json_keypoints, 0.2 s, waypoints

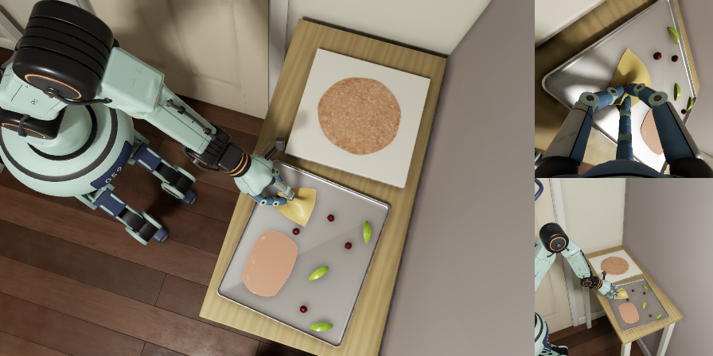R 469 174 23, 67 15 -73, 52 -79 32, 6, tips 0 -9 148, 10 6 149, -9 8 149. Base. Camera 567 -29 1036, -15 20 -97, 82 58 0
{"arm": {"points": [388.6, 156.5, 110.0, 462.3, 184.6, 18.6, 475.9, 164.1, 27.0], "thumb": [0.0, -9.0, 148.3], "index": [10.5, 5.6, 149.3], "middle": [-9.0, 8.1, 148.8]}, "base": [0.0, 0.0, 0.000]}

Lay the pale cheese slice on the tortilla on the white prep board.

{"arm": {"points": [394.7, 158.8, 145.0, 469.7, 184.1, 54.2, 480.2, 168.3, 60.7], "thumb": [0.0, 2.3, 143.1], "index": [-2.9, -2.0, 141.4], "middle": [4.2, -2.1, 141.4]}, "base": [0.0, 0.5, 0.000]}
